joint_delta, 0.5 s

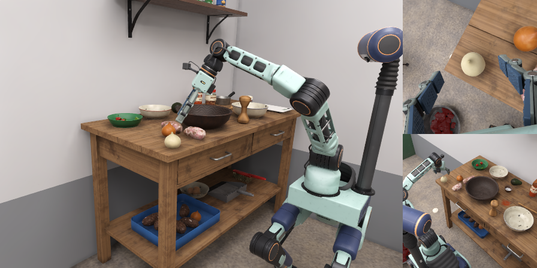R joints -5 47 -106 82 -113 -85 -39, 407 -440 708, 33 -37 -87, -75 -66 -1, 100. Torso joints 21. Camera 1186 296 946, -75 -61 -28, -64 77 5

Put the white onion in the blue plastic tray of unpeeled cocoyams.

R503509505506505514503500
